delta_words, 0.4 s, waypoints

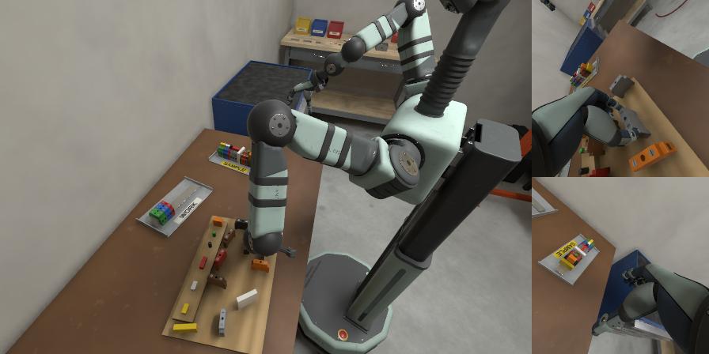R 151 440 888, 0 100 0, -82 0 58, 81, tips 13 -10 103, 18 89 104, 3 89 105, -11 90 102. L 25 663 414, 0 100 -1, -5 -1 -100, 24, tips 13 -13 104, 12 -64 105, 5 -37 61, -9 -34 54. Base. Camera 718, 3 68 74, 100 -5 0

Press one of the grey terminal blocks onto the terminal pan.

R right 0 L left 11 up 43 away 6 ccw 1 close 16t501486498i501513498m500500496r500500497 B500500500
